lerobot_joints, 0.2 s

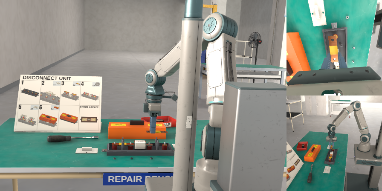R joints 18 20 47 118 -18 49 -49, 445 158 945, 0 1 -100, -100 3 0, 23. Torso joints 469. Base. Camera -860 358 1339, 98 -12 -18, -11 -99 4
{"j1.pos": 17.9, "j2.pos": 20.0, "j3.pos": 46.9, "j4.pos": 117.9, "j5.pos": -18.4, "j6.pos": 49.3, "j7.pos": -49.2, "grip.pos": 21, "t1.pos": 468.8, "forward.pos": 0.0, "left.pos": 0.0, "turn_left.pos": 0.0}

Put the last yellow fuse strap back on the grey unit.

{"j1.pos": 16.9, "j2.pos": 21.1, "j3.pos": 45.7, "j4.pos": 121.0, "j5.pos": -19.8, "j6.pos": 45.6, "j7.pos": -47.4, "grip.pos": 0, "t1.pos": 468.8, "forward.pos": 0.1, "left.pos": 0.0, "turn_left.pos": 0.0}
